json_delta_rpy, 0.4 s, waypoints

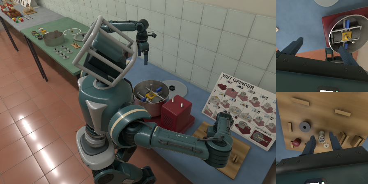R 497 -311 42, -1 0 -100, 71 -70 -1, 43. L 360 249 353, -1 0 -100, -18 -98 0, 110. Base. Camera -136 -656 952, 34 68 -65, 88 -47 -4

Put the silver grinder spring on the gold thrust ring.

{"right": {"position": {"x": -0.5, "y": 0.4, "z": -1.6}, "rotation": {"roll": 0.4, "pitch": -0.2, "yaw": 0.0}, "grip": 0.03}, "left": {"position": {"x": -0.1, "y": 0.2, "z": -0.1}}, "base": {"forward": 0.1, "left": 0.1, "turn_left": 0.0}}
